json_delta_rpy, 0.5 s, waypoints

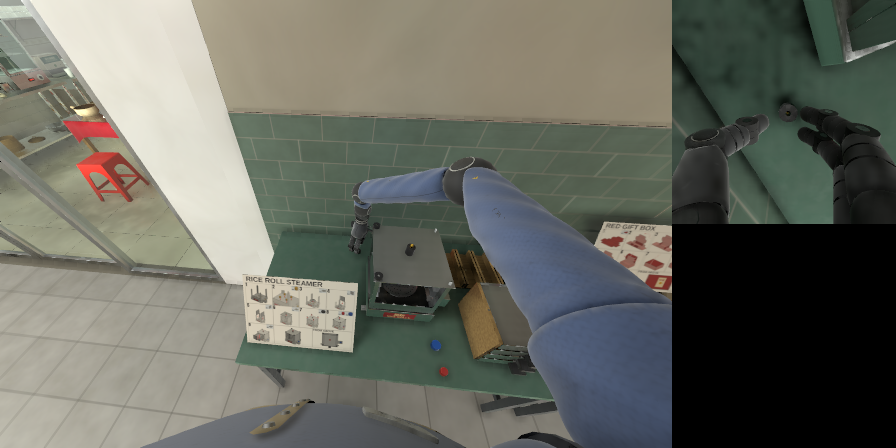R 892 -40 51, 0 0 -100, -90 44 0, 39, tips 0 -32 176, 15 30 178, -15 30 178. Base. Camera 140 4 975, 69 7 -72, 10 -100 0

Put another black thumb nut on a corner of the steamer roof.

{"arm": {"position": {"x": -5.5, "y": -5.3, "z": -27.4}, "rotation": {"roll": 0.0, "pitch": -0.2, "yaw": 0.0}, "thumb": {"thumb_x": 0.0, "thumb_y": 0.0, "thumb_z": 0.1}, "index": {"index_x": 0.0, "index_y": 0.7, "index_z": 0.0}, "middle": {"middle_x": 0.0, "middle_y": -0.3, "middle_z": -0.1}}}
